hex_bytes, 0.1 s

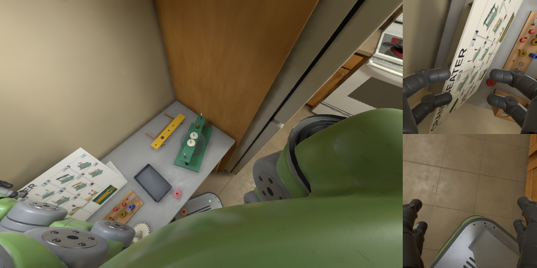R 314 1094 -168, 37 88 -29, -49 -8 -87, 126, tips 18 -74 147, 18 74 147, -18 74 147, -18 -74 147. L -661 518 49, 1 100 0, 94 -1 -35, 46, tips 19 31 130, 18 -31 130, -18 -31 131, -18 31 130. Base. Head -20 60. Camera 1661, 0 87 50, 100 0 0

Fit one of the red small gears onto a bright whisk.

8008008008008008000008008008008008008008008008008008008006FB83E85A7F47EE6E7A0B800800800800800800800800800800800800800800800800800
